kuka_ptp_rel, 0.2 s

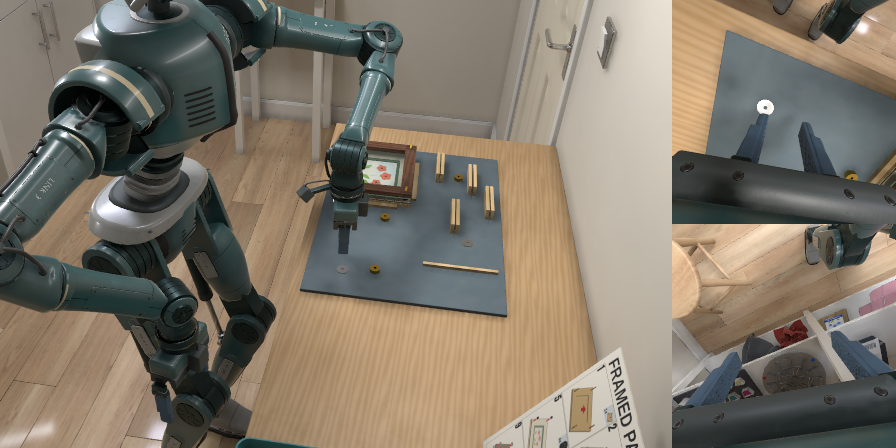R joints 71 87 -123 129 -130 54 -123, 222 -353 16, 0 -1 -100, 1 100 -1, 110. L joints 80 28 -110 110 -107 71 -74, 360 77 65, 0 1 -100, -33 95 1, 38. Torso joints 459. Base. Camera 702 -1020 1003, -25 75 -61, 94 34 4

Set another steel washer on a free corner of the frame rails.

R: PTP_REL {A1 0.01, A2 0.00, A3 0.01, A4 0.06, A5 -0.04, A6 0.06, A7 0.06}
L: PTP_REL {A1 -1.43, A2 -4.03, A3 0.42, A4 -4.31, A5 0.09, A6 -0.25, A7 -0.01}
